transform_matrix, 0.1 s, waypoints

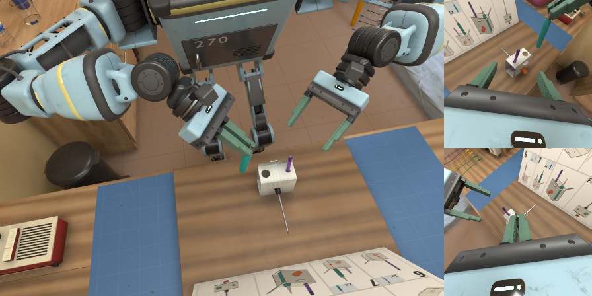R 491 -31 223, 45 65 -62, 82 -57 0, 6. L 454 115 173, 47 -67 -58, -82 -57 -1, 84. Base. Camera 757 -80 665, -53 0 -85, 16 98 -9
right matrix: 0.355 0.820 0.450 0.491 0.504 -0.573 0.646 -0.031 0.787 -0.003 -0.617 0.223; gripper: 0.006
left matrix: 0.322 -0.823 0.468 0.454 -0.480 -0.568 -0.668 0.115 0.816 -0.009 -0.578 0.173; gripper: 0.084
base: 0.000 0.000 0.000

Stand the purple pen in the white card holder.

right matrix: 0.297 0.821 0.488 0.494 0.415 -0.571 0.708 -0.006 0.860 -0.008 -0.510 0.225; gripper: 0.000
left matrix: 0.365 -0.840 0.401 0.449 -0.566 -0.542 -0.621 0.120 0.739 0.000 -0.674 0.180; gripper: 0.090
